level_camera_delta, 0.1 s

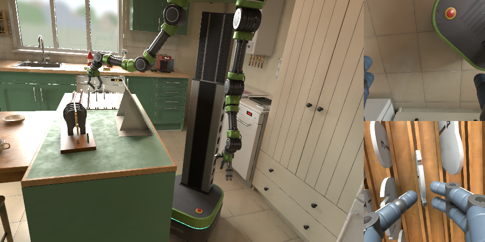R -626 425 1759, 6 97 24, 95 -13 30, 16, tips 0 -18 146, 12 16 147, -12 16 146. L 358 798 1286, 1 100 -10, -14 10 99, 126, tips 0 75 145, 12 -74 147, -12 -74 147. Base. Camera 1427, 3 34 94, 100 -9 0

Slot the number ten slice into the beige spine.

R501521499500500500501t500500500i500500500m500500500 L500500500 B500500500
